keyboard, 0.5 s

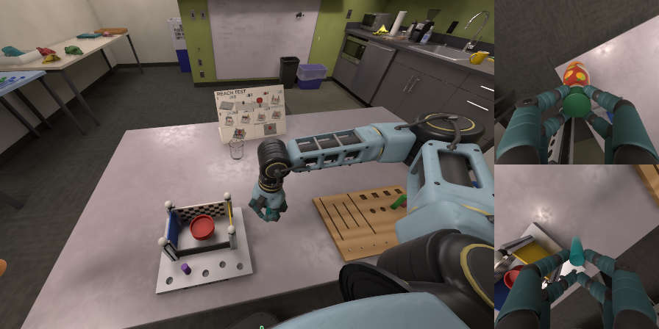R 60 478 278, 1 100 1, 83 0 -56, 14, tips 19 -14 130, 19 16 130, -19 6 127, -19 -6 127. L -612 280 109, 0 100 0, 28 0 96, 16, tips 19 16 130, 19 -16 130, -19 -13 130, -19 12 130. Base. Camera 1426, 0 71 71, 100 0 0

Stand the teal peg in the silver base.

R> a62 f33 s81 q3 x14 index 1 -1 0 L> x15 ring 0 0 1
